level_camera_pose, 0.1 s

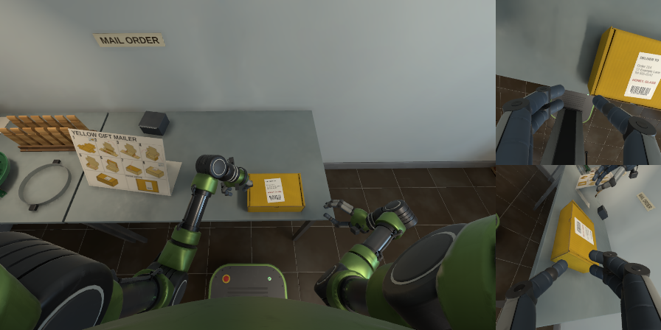R 320 835 269, -80 40 45, -7 -81 58, 30, tips 0 -24 146, 12 23 147, -12 23 147. L -44 798 343, -1 100 3, 99 0 15, 40, tips 0 29 146, 12 -28 147, -12 -28 147. Base. Head 0 60. Camera 986, 0 87 50, 100 0 0
R580709317420540545493419558030t500500500i500500500m500500500 L489700336499600503599500515040t500500500i500500500m500500500 B500500500 E500500

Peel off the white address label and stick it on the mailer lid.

done
